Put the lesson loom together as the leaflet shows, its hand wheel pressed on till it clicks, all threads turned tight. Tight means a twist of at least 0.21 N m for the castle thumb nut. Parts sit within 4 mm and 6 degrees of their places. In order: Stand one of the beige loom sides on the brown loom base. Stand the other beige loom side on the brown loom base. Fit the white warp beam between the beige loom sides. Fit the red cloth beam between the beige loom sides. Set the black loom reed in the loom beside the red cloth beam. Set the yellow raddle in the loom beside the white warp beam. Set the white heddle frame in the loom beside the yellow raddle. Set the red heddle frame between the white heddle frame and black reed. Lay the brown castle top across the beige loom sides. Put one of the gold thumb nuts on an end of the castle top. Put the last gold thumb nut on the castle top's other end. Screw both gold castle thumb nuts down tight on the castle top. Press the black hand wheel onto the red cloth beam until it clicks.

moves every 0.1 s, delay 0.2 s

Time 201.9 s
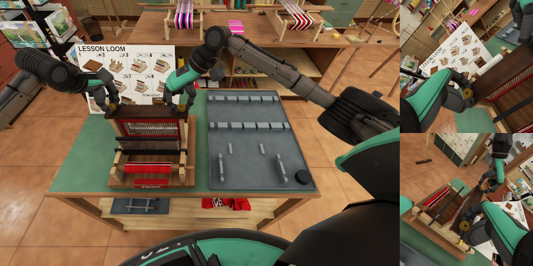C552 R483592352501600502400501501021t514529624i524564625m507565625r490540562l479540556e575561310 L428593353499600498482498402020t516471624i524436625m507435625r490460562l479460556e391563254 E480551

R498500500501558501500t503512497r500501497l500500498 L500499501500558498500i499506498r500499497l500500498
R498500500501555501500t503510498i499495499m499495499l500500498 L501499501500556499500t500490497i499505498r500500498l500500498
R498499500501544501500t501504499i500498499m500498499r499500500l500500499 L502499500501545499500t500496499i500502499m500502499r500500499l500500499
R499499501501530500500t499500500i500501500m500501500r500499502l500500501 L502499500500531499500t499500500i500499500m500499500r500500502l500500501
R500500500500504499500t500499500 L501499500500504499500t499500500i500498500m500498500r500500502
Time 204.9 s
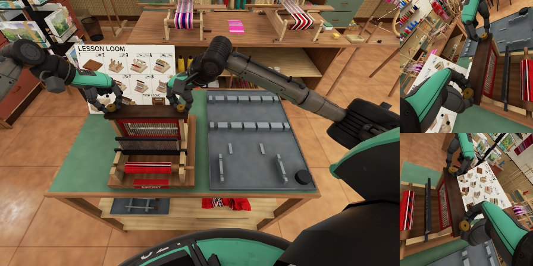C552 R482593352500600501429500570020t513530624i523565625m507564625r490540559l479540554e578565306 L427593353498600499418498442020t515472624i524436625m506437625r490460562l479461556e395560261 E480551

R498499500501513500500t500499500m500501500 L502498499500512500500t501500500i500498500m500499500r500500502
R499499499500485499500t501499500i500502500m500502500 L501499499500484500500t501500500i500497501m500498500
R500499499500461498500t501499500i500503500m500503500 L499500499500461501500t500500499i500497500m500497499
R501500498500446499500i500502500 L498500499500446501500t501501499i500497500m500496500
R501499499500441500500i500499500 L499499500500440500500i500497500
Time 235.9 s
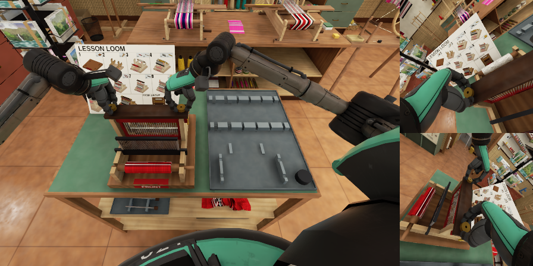C552 R482593352499600501404499526018t512528624i523560625m507563625r490543556l478542551e579561308 L427594352498600499507499400018t517470624i524435625m506438624r490457556l478459551e393566255 E480551

Rt490511495i499493497m499488494 L501499500500520500500
Rt490507498i499491497m499488495 L501499500500520500500t495470487m500508496
Rt491505499i499492498m500489496 L502499500500521500500t493470488m501508497
Rt491504499i499493498 L502499500500521500500t491471488i498518494
Rt490500501i499494499m500490497r500500499 L502499500500516500500t489471488
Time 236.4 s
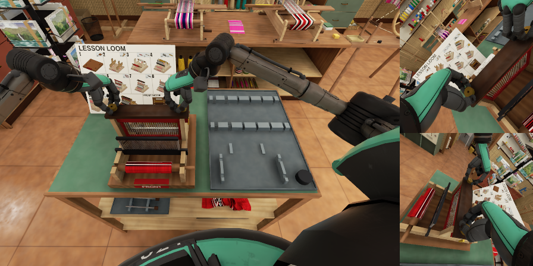C552 R481593351499600501404499527000t527548618i523555623m505559624r490543556l478542551e579562308 L427594353499600499471498404016t524469624i524434625m505441624r490457556l478459551e392564254 E480551

Rt489495503i500497500m500493498 L503499500500511500500
R502500500500500500500i500497499 L502499500500495500500t485472488m500507497
hold
Rt490500501i500495499m500491497 Lt484471487
Ri500495499
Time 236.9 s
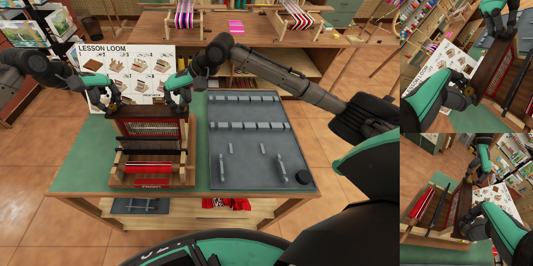C552 R481593351499600501404498527000t527545620i523555625m506559625r490543556l478542551e579562308 L427594353499600499454498411016t525468624i524434625m505441624r490457556l478459551e392563255 E480551

hold
R501500501500500500500t491499501 Lt487472488i497517494m501510495
Rt491500500 L501499501500501501500
Ri499495498m499492497
Rm499492497
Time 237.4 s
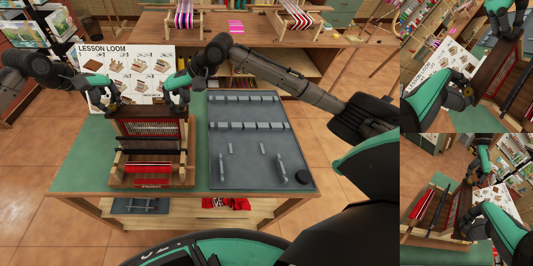C552 R480592351498600501404498527000t525545621i523555625m507558626r490543556l478542551e578562309 L427594353499600499458499409017t519469624i525434625m505439625r490457556l478459551e392563255 E480551

Rt493501500 Lt495474490i497514496m500509496
Rt493498501i500498500m500496498r500500501l500500501 Lt495488496i499507498m500504498
R504501502t492489502i500507500m500505499r500499504l501497503 Lt500501500i501500500m500499500
Rt492480503i501515501m500513500r500497509l501498505 Li500499500
Rt492478503i500512500m500514500r500498505l501498507 Lt499501500i500498500m500498500
Rt491476503i500512500m500511500 L501500500t499501500i499498500m500498500
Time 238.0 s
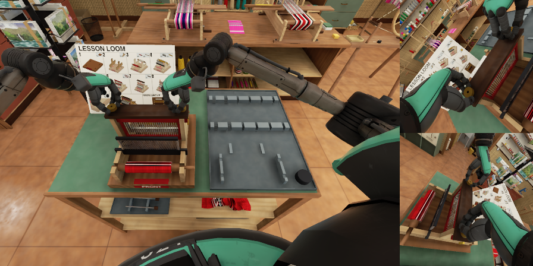C552 R480592350498600501404498527000t523543622i524556625m507557625r490543557l478541552e578562309 L427594353498600499458498409019t518470625i525434625m505438625r490457556l478459551e391563255 E480551

Rt490474503r500500502 L501500500t499503500i500497500m500496500
Rt488473502l500500502 Lt498509499i499492499m501492500r500502504l500500503
Rt487472502 Lt498507500i499492500r500501504l500501503
Rt486473501r500500502 Lt498504500i499496500r500502507l501502506
Rt498497500 Li500502500l500501503
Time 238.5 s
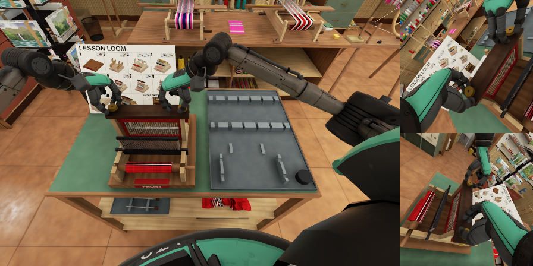C552 R479592350498600501404498527025t521532622i524572625m507572625r490540564l479539559e578562309 L427593353499600499457498410029t517475625i525429625m505433625r490458557l478459552e392563255 E480551

Rt504510500 Li500504500r500500504l500500503
Rt506513501 Lr500500502l500500502
Lr500500502
Rt502505500
Rt501502500 Lr500500501l501500501
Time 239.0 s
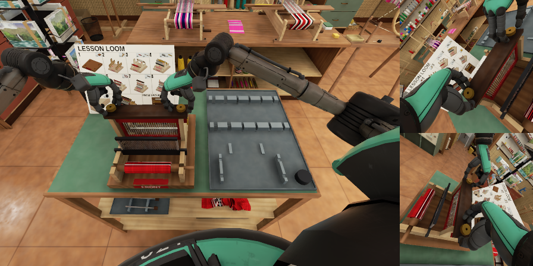C552 R480593351498600501404498527040t513517624i524572625m507572625r490540566l479539560e578562308 L427594353498600499457498410036t515479625i524427625m506428625r490459564l478460557e391563255 E480551

hold
hold
Re495509497 Ll500501501
R499499499e489521493
Re483529489
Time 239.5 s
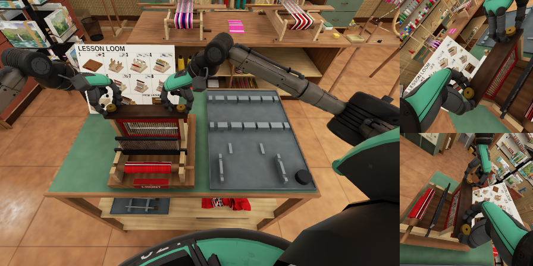C552 R480593351498600501404498527036t515521624i524572625m507572625r490540566l479539560e578562308 L427593353498600499457498410036t515479625i524427625m506428625r490460566l479460559e391563255 E480551

Re480530487
Re477529485
Re473529484
Re470528484
Re470524484
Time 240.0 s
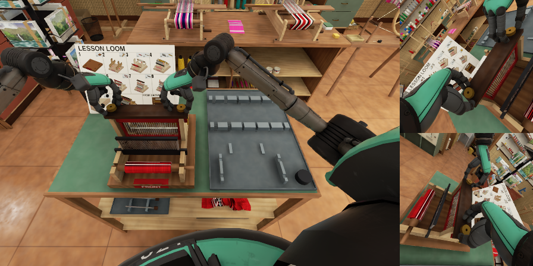C552 R480592351498600501404498527036t515521624i524572625m507572625r490540566l479539560e570575303 L427593353498600499457498410036t515479625i524427625m506428625r490460566l478461560e391563255 E480551

hold
R500500500e491505496
hold
R500500500
hold
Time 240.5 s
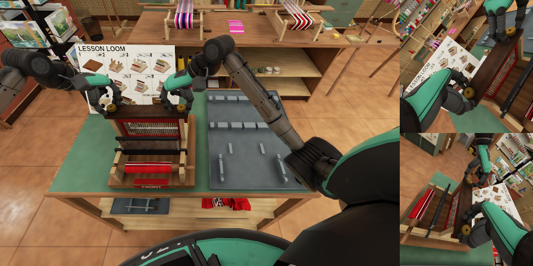C552 R480593351498600501404498527036t515521624i524572625m507572625r490540566l479539560e559585297 L427593353498600499457498410036t515479625i524427625m506428625r490460566l478461560e391563255 E480551

R500498500
R501493500
R504487501500501500500t500496500i500504500m500504500
R507482500500504500500t500490500i500510500m500510500
R510481498500509499500t500486500i500514500m500514500
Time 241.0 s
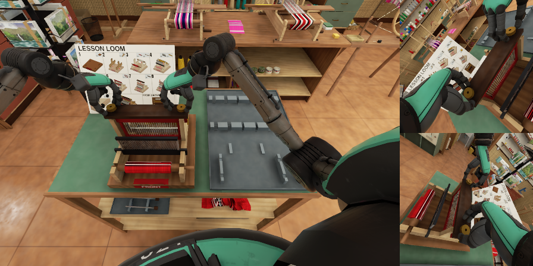C552 R480591351498600501404498527036t515521624i524573625m507572625r490540566l479539560e559584297 L427593353498600499457498410036t515479625i524427625m506428625r490460566l478461560e391563255 E480551

R514485497500513500500
R518492496500516500500
R521498495500518500500
R522500495500519499500t500499500
R522501495500519499500
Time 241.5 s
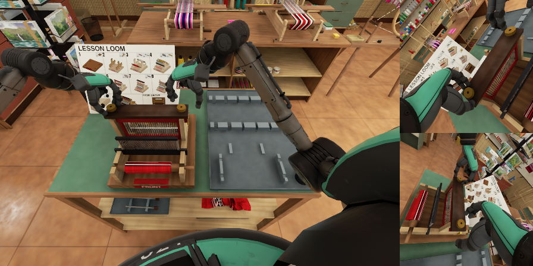C552 R487584350499600501411498546064t515507625i524587625m507587625r490540566l479539560e562584296 L427593353498600499457498410036t515479625i524427625m506428625r490460566l478461560e391563255 E480551

R521502495499519500500
R521502495499519500500
R521502495500519499500
R521502496500519499500
R521502496500519499500
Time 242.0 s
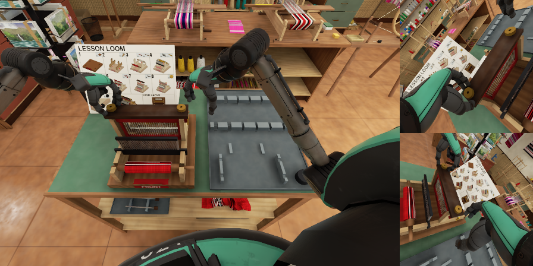C552 R499585347499600501432499573065t515506625i524587625m507587625r490540566l479539560e569587289 L427593353498600499457498410036t515479625i524427625m506428625r490460566l478461560e391563255 E480551

R521502496500519500500
R521502495500519500500
R522503494499519499500
R525505494499518499500
R530509493500518499500
